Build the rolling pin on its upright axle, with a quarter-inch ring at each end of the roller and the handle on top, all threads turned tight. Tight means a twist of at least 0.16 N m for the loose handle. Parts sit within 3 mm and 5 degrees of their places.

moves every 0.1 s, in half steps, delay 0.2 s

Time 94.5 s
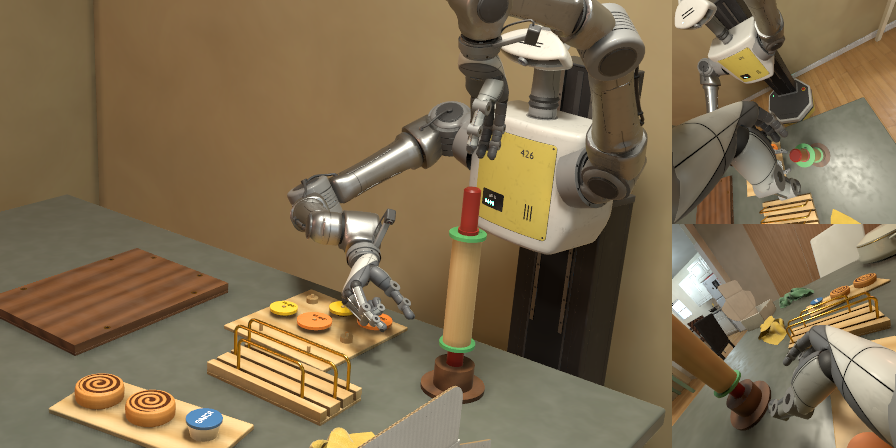C520 R539689645565547440431503428039t512513634i516588635m507547580r489543571e501680776 L566602621486594468463466414069t512492634i525406636m507406635r489406631e624565669

hold
hold
hold
hold
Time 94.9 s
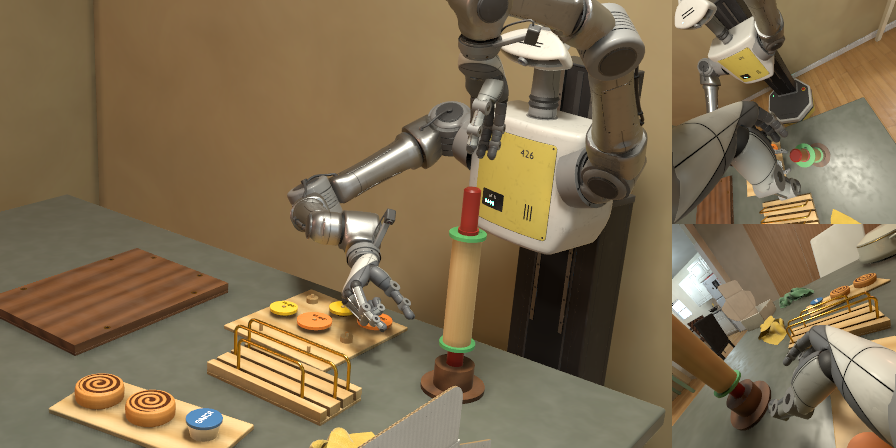C520 R539689645565547440431503428039t512513634i516588635m507547580r489543571e501680776 L566602621486594468463466414069t512492634i525406636m507406635r489406631e624565669

hold
hold
hold
hold
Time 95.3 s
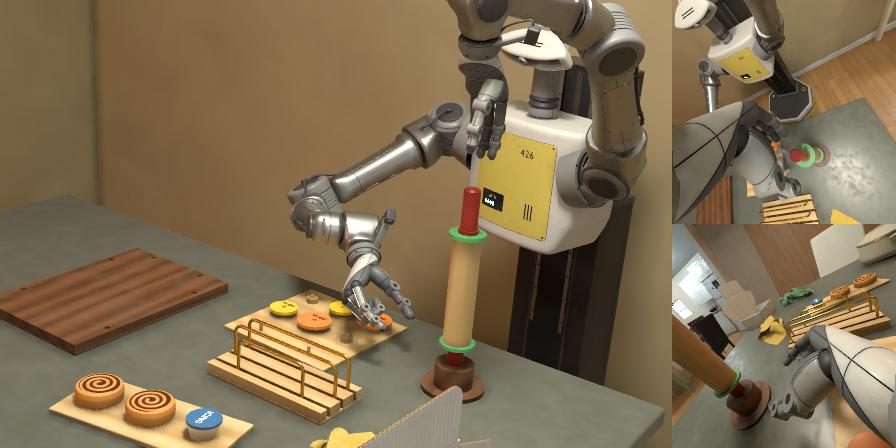C520 R539689645565547440431503428039t512513634i516588635m507547580r489543571e501680776 L566602621486594468463466414069t512492634i525406636m507406635r489406631e624565669

done
